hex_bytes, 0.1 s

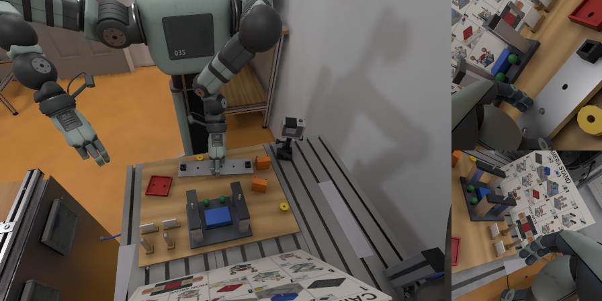R -308 413 354, 0 100 0, 67 0 -74, 44, tips 12 11 104, 20 68 105, 5 68 105, -8 34 55. L -38 605 467, 1 100 -3, -7 3 100, 48, tips 12 -12 104, 20 -71 106, 6 -73 105, -8 -34 48. Base. Camera 635, 0 75 66, 100 0 0

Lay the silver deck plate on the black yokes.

80080080080080080071A8008008008008008008008008008008008008007FB7F280080080097F800800800800800800800800800800800800800800800
